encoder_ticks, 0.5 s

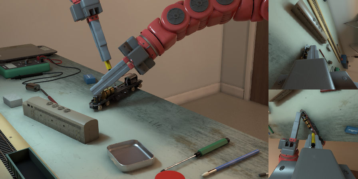R joints 62 24 -29 1 0 -32 9, 590 -249 955, -15 28 -95, -25 -94 -24, 10. L joints -28 9 -10 15 -48 -13 110, 653 -186 899, 79 -22 -57, 44 -45 78, 0. Torso joints 830. Camera 991 447 1140, -54 -78 -32, -82 58 -3
2752,2321,1722,2064,2051,1684,2150,10,1725,2149,1938,2215,1503,1905,3301,0,830

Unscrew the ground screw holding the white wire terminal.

2756,2324,1720,2058,2063,1690,2839,1,1725,2150,1939,2213,1502,1905,3306,0,831
